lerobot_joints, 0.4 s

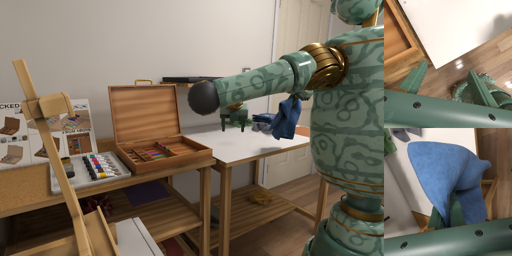R joints 99 38 -92 134 91 -108 37, 444 -113 239, 56 5 -83, -82 -7 -56, 8. L joints 53 69 -55 133 87 -81 48, 425 237 161, 38 -28 -88, -58 -81 1, 70. Torso joints 332. Base. Camera -382 841 397, 87 -44 -23, -45 -89 0
{"right_j1.pos": 99.2, "right_j2.pos": 38.3, "right_j3.pos": -92.0, "right_j4.pos": 134.2, "right_j5.pos": 91.2, "right_j6.pos": -108.4, "right_j7.pos": 36.8, "right_grip.pos": 8, "left_j1.pos": 53.3, "left_j2.pos": 69.3, "left_j3.pos": -55.4, "left_j4.pos": 133.0, "left_j5.pos": 86.9, "left_j6.pos": -81.4, "left_j7.pos": 48.0, "left_grip.pos": 64, "t1.pos": 331.6, "forward.pos": 0.0, "left.pos": 0.0, "turn_left.pos": 0.0}

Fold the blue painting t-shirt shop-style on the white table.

{"right_j1.pos": 93.8, "right_j2.pos": 39.7, "right_j3.pos": -97.7, "right_j4.pos": 142.1, "right_j5.pos": 68.0, "right_j6.pos": -115.0, "right_j7.pos": 46.3, "right_grip.pos": 4, "left_j1.pos": 53.3, "left_j2.pos": 69.2, "left_j3.pos": -55.4, "left_j4.pos": 133.1, "left_j5.pos": 86.8, "left_j6.pos": -81.5, "left_j7.pos": 48.1, "left_grip.pos": 64, "t1.pos": 331.7, "forward.pos": 0.1, "left.pos": -0.1, "turn_left.pos": 0.0}
